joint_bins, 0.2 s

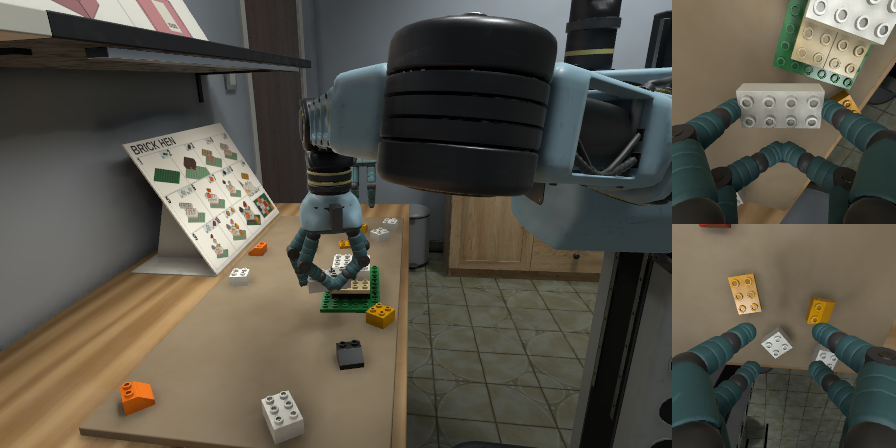R joints 108 59 -101 120 -80 89 -37, 407 -210 909, 0 0 -100, 12 -99 0, 44, tips 19 -30 131, 19 30 131, -19 30 130, -19 -29 131. L joints 107 50 -104 120 -82 84 -89, 405 160 888, 2 1 -100, -92 -39 -2, 56, tips 20 33 130, 19 -39 131, -19 -5 123, -19 4 123. Torso joints 599. Base. Camera 285 691 1157, 19 -93 -32, -98 -19 -4

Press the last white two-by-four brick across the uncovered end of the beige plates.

128 128 128 128 128 128 128 100 128 128 128 128 128 128 128 128 128 128 128 128 124 118 130 134 123 124 115 94 128 128 128 128 128 128 128 128 128 128 128 128 128 128 128 128
